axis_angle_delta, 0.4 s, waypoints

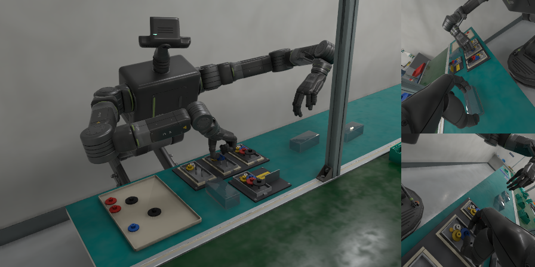R 461 28 27, 0 0 -100, -21 98 0, 7, tips 17 31 106, 18 63 108, 6 43 72, -10 40 65, -21 39 57. L 502 380 121, 0 0 -100, -17 99 0, 59, tips 15 -10 125, 24 -84 125, 6 -84 125, -10 -40 66, -21 -39 60. Base. Camera 1400 -604 661, -78 46 -43, 54 84 -7

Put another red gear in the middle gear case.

right position: -0.3 -5.3 2.1; rotation: -0.03 0.01 -1.00 4.6; gripper: 0.7; thumb: 0.0 0.0 0.0; index: 0.0 0.0 0.0; middle: 0.0 0.1 0.2; ring: 0.0 0.0 0.1; little: 0.0 0.0 0.2
left position: 0.0 0.0 0.0; gripper: 6.0; thumb: 0.0 0.0 0.0; index: 0.0 0.1 0.0; middle: 0.0 0.0 0.0; ring: 0.0 0.0 0.0; little: 0.0 0.0 0.0
base: 0.0 0.0 0.0
